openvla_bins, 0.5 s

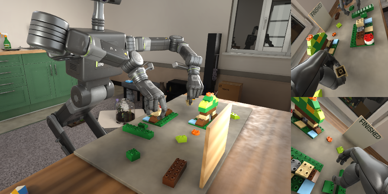R 35 67 749, -1 95 31, 78 20 -59, 41, tips 15 19 124, 24 75 125, 6 75 125, -10 40 66, -21 39 59. L 229 21 989, -7 95 31, 2 -31 95, 15, tips 15 -26 124, 15 -67 125, 6 -45 63, -10 -42 56, -22 -42 51. Base. Camera 1117, 1 -95 -31

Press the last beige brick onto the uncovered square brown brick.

128 128 128 128 128 128 108 128 128 128 128 128 128 128 128 128 128 128 128 128 128 128 126 121 126 128 149 63 0 128 128 128 128 128 128 128 128 128 128 128 128 128 128 128 128 128 128
